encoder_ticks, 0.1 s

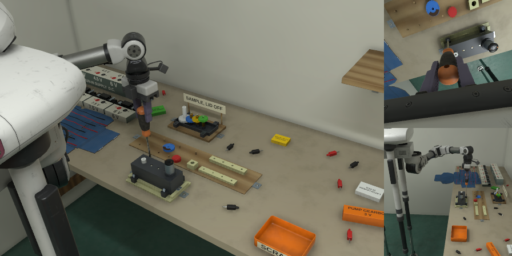R joints -63 96 77 115 78 98 140, 669 38 207, -1 -1 -100, -23 -97 1, 31. Torso joints 643. Camera -229 -677 892, 72 44 -55, 49 -87 -6
1326,3143,2930,3358,2936,3168,3639,31,643

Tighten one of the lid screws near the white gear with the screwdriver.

1322,3175,2942,3358,2914,3141,3295,22,643
